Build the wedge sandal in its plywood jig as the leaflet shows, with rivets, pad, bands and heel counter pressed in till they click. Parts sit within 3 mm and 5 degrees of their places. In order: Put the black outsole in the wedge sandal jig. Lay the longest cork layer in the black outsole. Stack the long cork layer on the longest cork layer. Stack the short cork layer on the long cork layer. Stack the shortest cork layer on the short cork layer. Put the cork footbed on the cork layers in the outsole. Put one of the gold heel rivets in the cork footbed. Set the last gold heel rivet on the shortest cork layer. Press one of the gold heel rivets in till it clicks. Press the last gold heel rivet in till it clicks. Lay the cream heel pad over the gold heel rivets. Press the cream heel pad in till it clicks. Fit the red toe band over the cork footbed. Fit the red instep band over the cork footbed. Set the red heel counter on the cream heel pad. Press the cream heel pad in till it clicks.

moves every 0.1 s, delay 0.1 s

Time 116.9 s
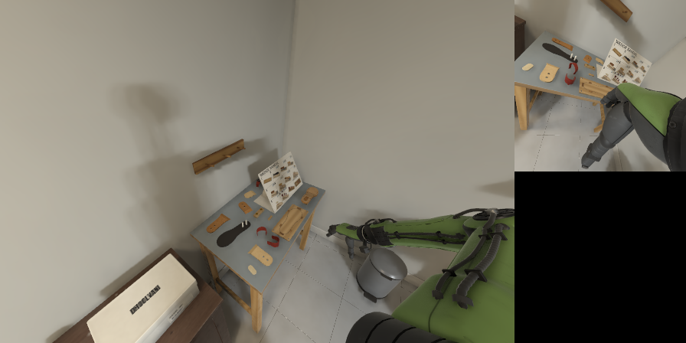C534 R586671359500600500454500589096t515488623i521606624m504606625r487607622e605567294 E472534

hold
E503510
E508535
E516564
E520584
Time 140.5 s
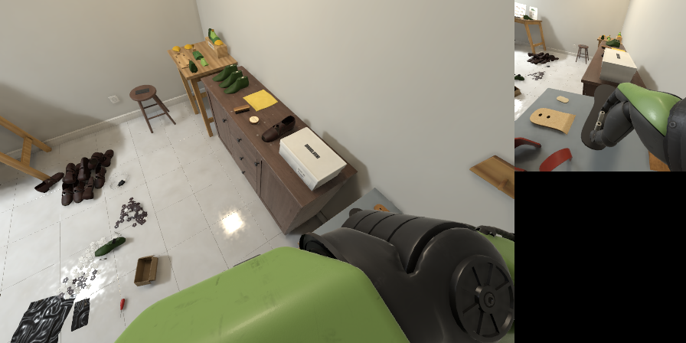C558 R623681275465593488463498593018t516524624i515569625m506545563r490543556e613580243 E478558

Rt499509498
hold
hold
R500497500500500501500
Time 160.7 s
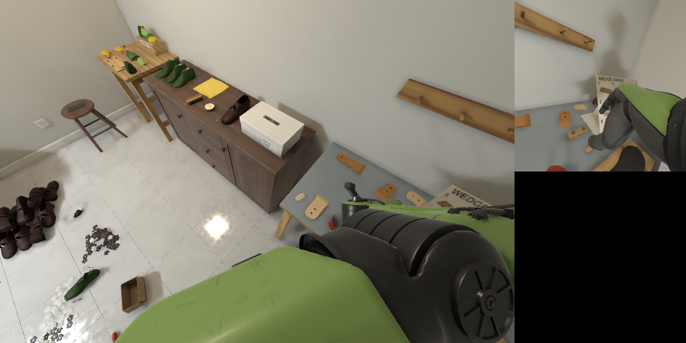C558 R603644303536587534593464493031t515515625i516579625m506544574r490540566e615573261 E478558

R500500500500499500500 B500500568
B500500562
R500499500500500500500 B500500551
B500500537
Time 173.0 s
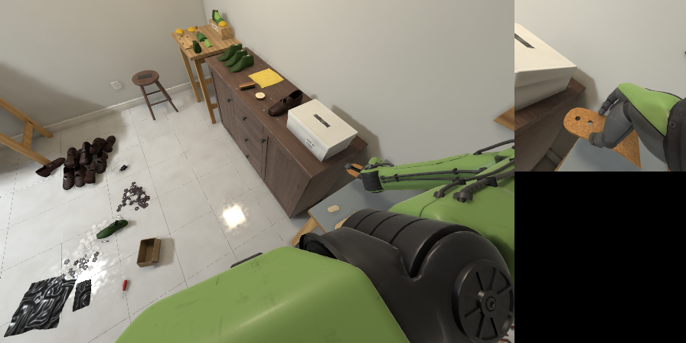C558 R608658346515596523569473567025t516520624i516575625m506545564r490542556e612559286 E478558

R441497484492485504500e502506493
R442499482491483507500e499500502
R444499479491483508500e494490516
R445501476491482509500e497495509
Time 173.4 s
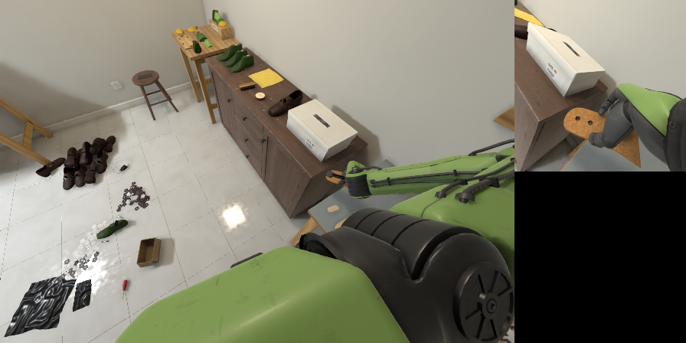C558 R583657338505599514554485583025t516520624i516575625m506545564r490542556e611559286 E478558

R447502473490481510500
R449501470491480511500e504508488
R453500470492481511500e504509488
R460499475494484510500
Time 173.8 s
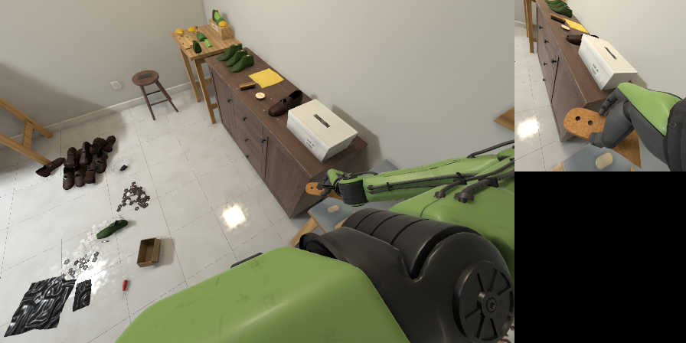C558 R560657325490599500529504596025t516520624i516575625m506545564r490542556e612559285 E478558

R470498483496488508500
R483499491498493505500
R494500497
hold
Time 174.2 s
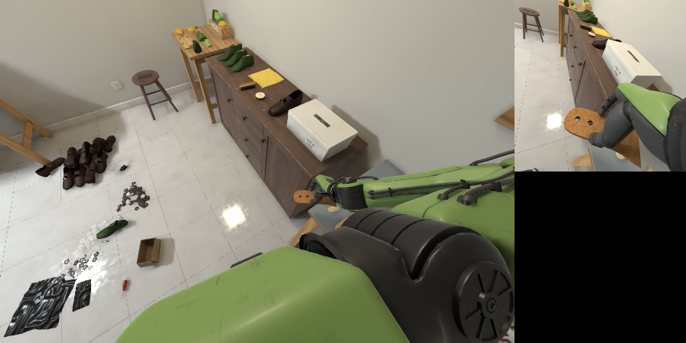C558 R550656318481598493514510598025t516520624i516575625m506545564r490542556e613561282 E478558

hold
hold
R500500500 B500500495
B500500486
B500500475
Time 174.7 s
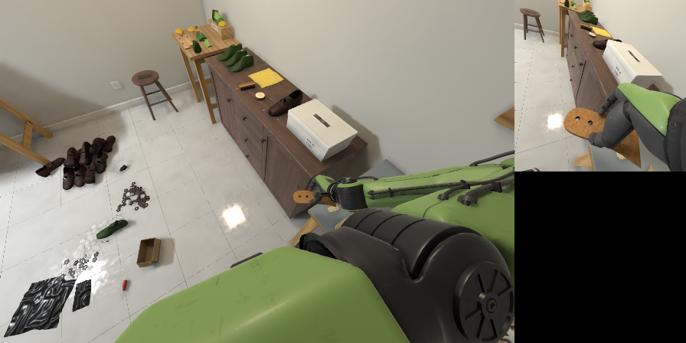C558 R550656318481598493514510598025t516520624i516575625m506545564r490542556e613562282 E478558

R501500499 B500500465
B500500456
B500500448
B500500439
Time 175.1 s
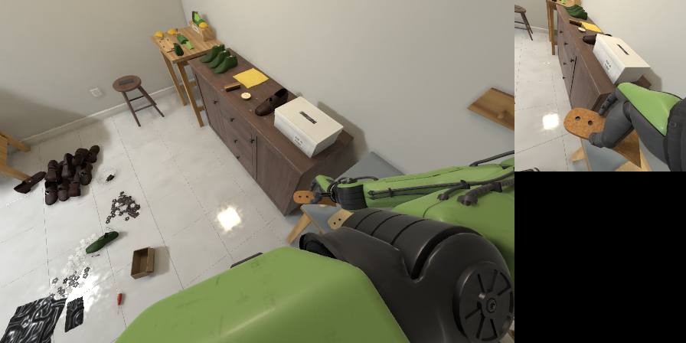C558 R550656318481598493514510598025t516520624i516575625m506545564r490542556e613562282 E478558

B500500433
B500500427
B500500424
B500500421
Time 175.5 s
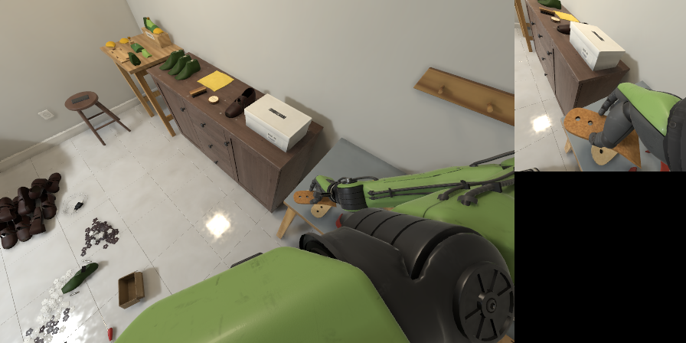C558 R550656318481598493514510598025t516520624i516575625m506545564r490542556e613562282 E478558

R500500500 B500500419
B500500419
B500500420
B500500422
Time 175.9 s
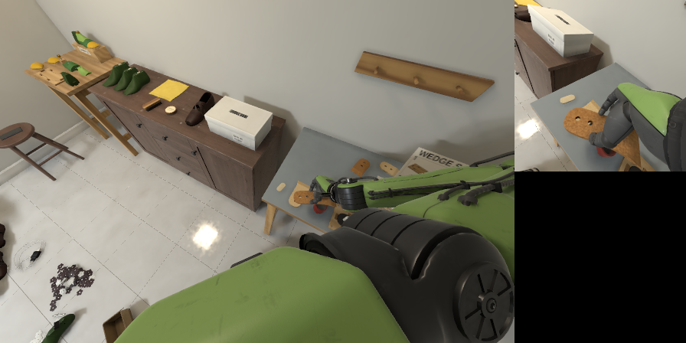C558 R550656318481598493514510598025t516520624i516575625m506545564r490542556e613562281 E478558

B500500426
B500500431
B500500436
B500500444
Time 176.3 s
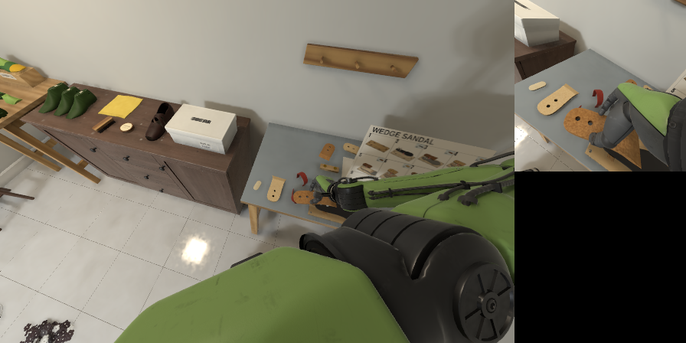C558 R550656318481598493514510598025t516520624i516575625m506545564r490542556e613562281 E478558

B500500452
B500500462
B500500471
R499499500 B500500481
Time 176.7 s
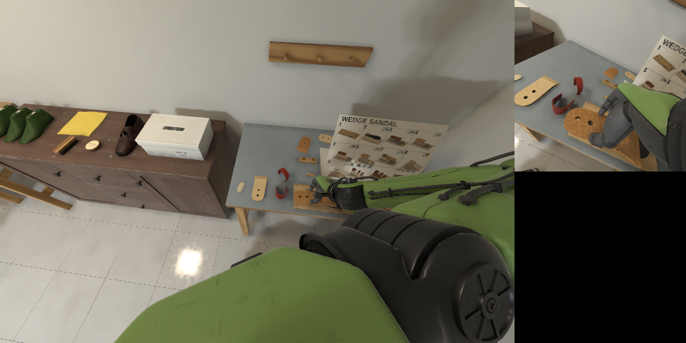C558 R550656318481598493514510598025t516520624i516575625m506545564r490542556e613562282 E478558

B500500491
hold
hold
R502501511502500501500 B500500500
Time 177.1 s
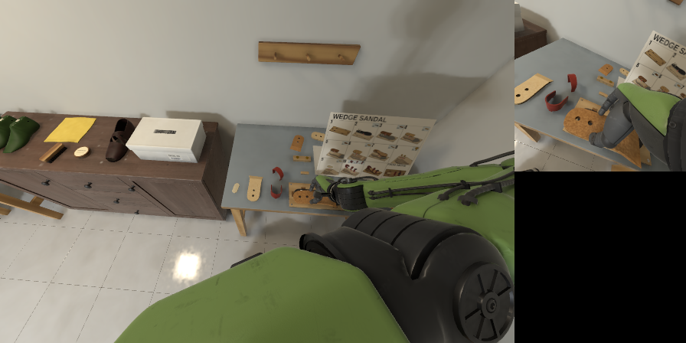C558 R550656318481598493514510598025t516520624i516575625m506545564r490542556e613562282 E478558

R505504522504500503500
R509508530505499505500
R511510532506497507500
R511512530507497508500
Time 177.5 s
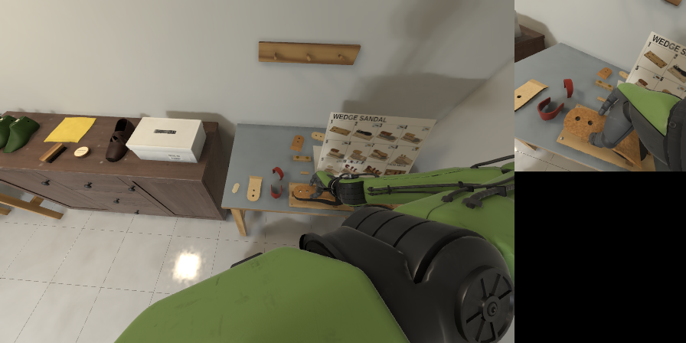C558 R552658326477597497513506599025t516520624i516575625m506545564r490542556e613564280 E478558

R510514525508497508500
R507514518508497507500
R504511513507498506500
R501506507
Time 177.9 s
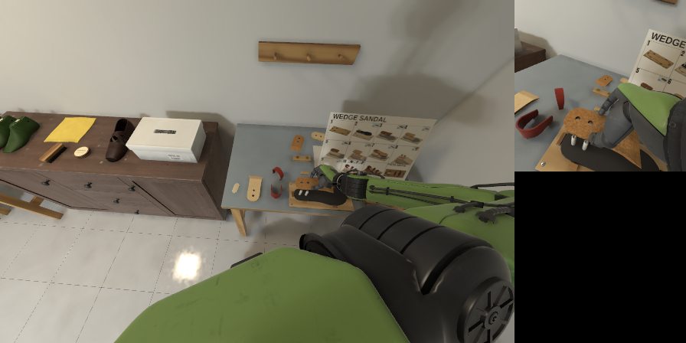C558 R556663337466594505508497600025t516520624i516575625m506545564r490542556e614575269 E478558

R500502502
hold
hold
hold
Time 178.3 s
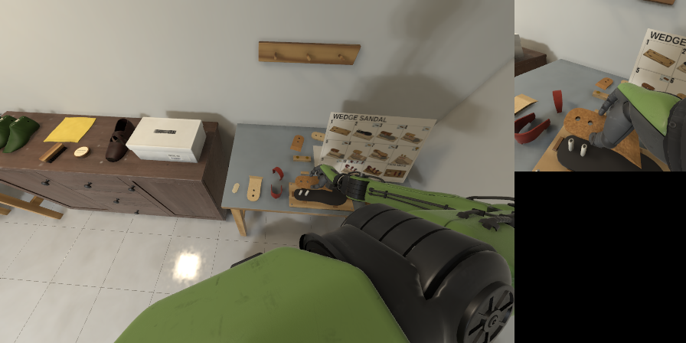C558 R556664339463593508508494600025t516520624i516575625m506545564r490542556e613580266 E478558

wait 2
R500502489495501501500
R501504478491502502500
R501507480493502502500
R501507488
